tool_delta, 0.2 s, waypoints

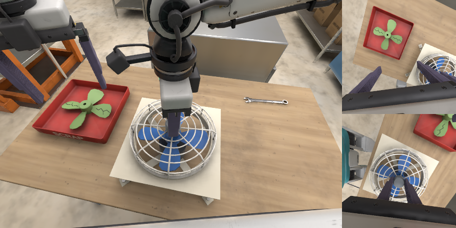R 4 330 217, 0 100 0, -9 0 100, 39. L -230 254 263, 0 100 0, 95 0 33, 128. Base. Head -4 53. Camera 491, 0 80 60, 100 0 0

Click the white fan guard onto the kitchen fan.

R499500507500500500485 L500500500 B500500500 E500500
